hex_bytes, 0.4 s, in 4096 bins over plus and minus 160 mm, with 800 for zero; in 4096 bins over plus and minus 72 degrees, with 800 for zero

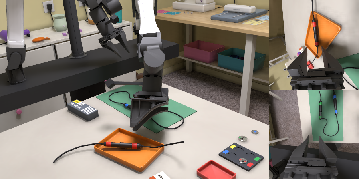R -67 334 1043, 43 89 -13, -83 34 -43, 34. L -36 437 687, -14 72 -68, 9 69 72, 48. Camera 1259, -3 43 90, 100 8 0

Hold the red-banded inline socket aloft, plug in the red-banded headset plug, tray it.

8008008008008008008CC8407A45188077FB7FD563
